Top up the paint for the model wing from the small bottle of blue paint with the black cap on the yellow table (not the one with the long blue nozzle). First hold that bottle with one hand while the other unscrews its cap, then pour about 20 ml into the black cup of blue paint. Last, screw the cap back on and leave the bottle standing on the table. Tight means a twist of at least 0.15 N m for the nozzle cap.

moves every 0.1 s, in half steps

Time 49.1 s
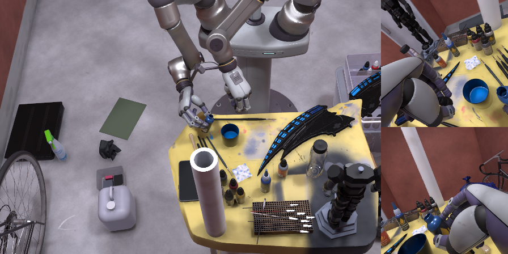C555 R475832478566549443450473418023t516530637i524570639m505570638r489528571 L505820484500600500447500585015t517465636i524435637m506432638r489472570

R510484467495512536500 L593500496500530498500
R514486472495510536500 L587500495500528498500
R515490480495508536500 L577500494500526500500
R518492486497504538500 L569500495500522500500
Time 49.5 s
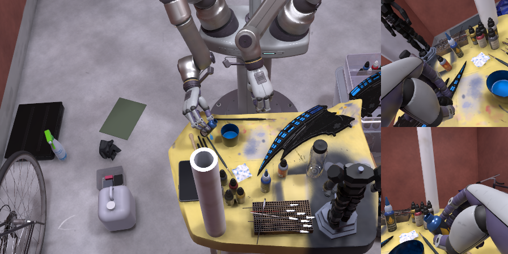C555 R477830472547562437454457423023t516530636i524570638m505570638r489528571 L524820483501600500465500594015t517465636i524435637m506432638r489472570

R519494492499502538500 L559500495500518500500
R520498499499502536500 L551500496500516500500
R520500501499500536500 L543500497500514500500t499491497i500503499m500506497
R518500500500500534500 L527500497500510500500
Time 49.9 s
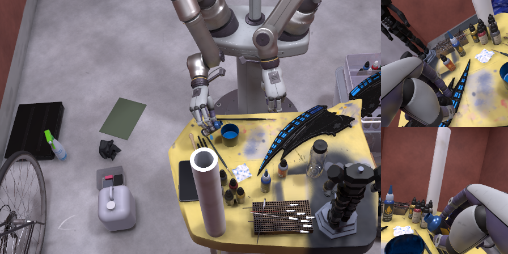C555 R481830472528572437467445423023t516530636i524570638m506570638r489528571 L534820483501600500476500597016t516466636i524435637m506432638r489472570

R516500500500500532500 L514500498
R514502500500500530500
R512502500501500526500
R510502499501500522500
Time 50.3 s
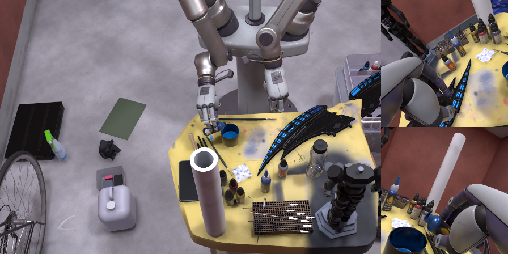C555 R483830472512576437480439423023t516530636i524570638m505570638r489528571 L534820482500600500477500597016t516466636i524434637m506432637r489472570

R508502501500500516500
R504502501500500512500
R502500500
hold
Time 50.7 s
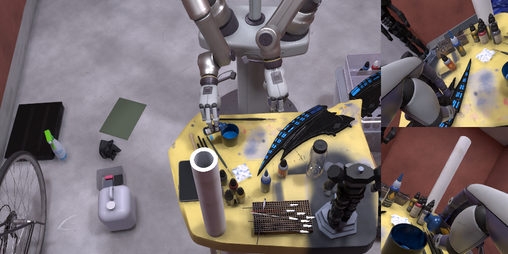C555 R483830472506577437484438423023t516530636i524570638m505570638r489528571 L534820482500600500477500597016t516466636i524434637m505432637r489472570

hold
hold
hold
hold
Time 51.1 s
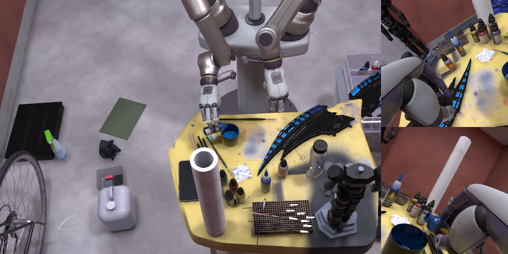C555 R484830472507577437484438423023t516530636i524570638m505570638r489528571 L534820482500600500477500597016t516466636i524434637m505432637r489472570

hold
hold
hold
R502502500498500512500
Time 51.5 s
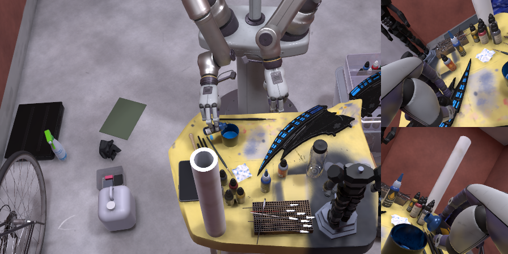C555 R483830472507577437484438423023t516530636i524570638m506570638r489528571 L534820482500600500477500597016t516466636i524434637m506432637r489472570

R506504501499500522500
R508502499501500526500
R506498499500500528500
R506498499500500528500
